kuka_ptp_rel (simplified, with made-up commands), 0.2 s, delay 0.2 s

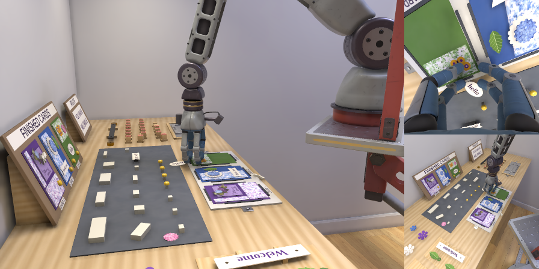R joints -20 46 118 -1 16 -90, 689 158 21, -1 -1 -100, -35 94 0, 25, tips 18 -21 146, 18 20 146, -18 19 146, -18 -20 146. Torso joints 484. Base. Camera 142 1018 351, 50 -83 -24, -86 -52 0

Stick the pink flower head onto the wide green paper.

PTP_REL {A1 -3.27, A2 -0.94, A3 0.28, A4 -0.27, A5 0.84, A6 9.74}
GRIP(25.3)
SET_thumb({thumb_x 0.0, thumb_y -9.7, thumb_z 3.0})
SET_index({index_x 0.0, index_y 15.5, index_z 5.6})
SET_middle({middle_x 0.0, middle_y 16.3, middle_z 5.4})
SET_ring({ring_x 0.0, ring_y -14.5, ring_z 5.6})
